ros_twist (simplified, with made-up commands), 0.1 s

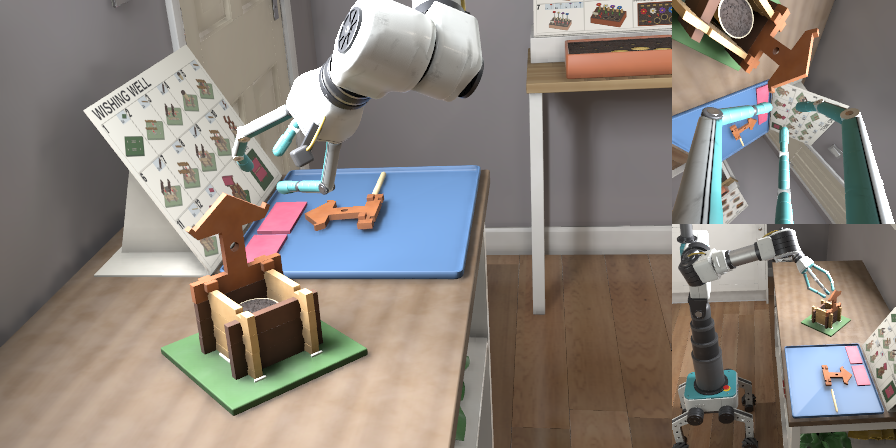R 622 -88 1022, 59 -53 -61, 53 -31 79, 42, tips 0 -28 199, 24 14 200, -23 14 200. Base. Camera 315 948 1383, 20 -90 -38, -98 -18 -10

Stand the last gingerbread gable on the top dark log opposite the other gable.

twist: {linear: {x: -0.016, y: -0.180, z: -0.075}, angular: {x: 0.25, y: 0.63, z: 0.24}}
gripper: {position: 0.043}
thumb: {thumb_x: 0.000, thumb_y: 0.000, thumb_z: 0.000}
index: {index_x: 0.000, index_y: 0.000, index_z: 0.000}
middle: {middle_x: 0.000, middle_y: 0.000, middle_z: 0.000}
cmd_vel: {linear: {x: 0.000, y: 0.000}, angular: {z: 0.00}}
